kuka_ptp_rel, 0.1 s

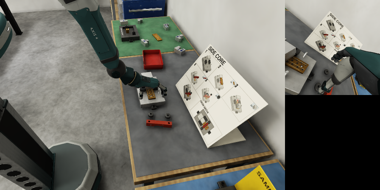R joints 12 72 91 -33 2, 676 -117 127, 21 -2 -98, 95 -24 21, 90, tips 15 -13 123, 21 92 126, 4 94 125. Torso joints 936. Base. Camera 469 -641 710, 19 67 -72, 96 -28 0

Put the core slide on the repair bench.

PTP_REL {A1 -1.83, A2 0.56, A3 1.77, A4 -5.73, A5 -0.41}
GRIP(72.4)
SET_thumb({thumb_x 0.0, thumb_y 1.4, thumb_z -0.3})
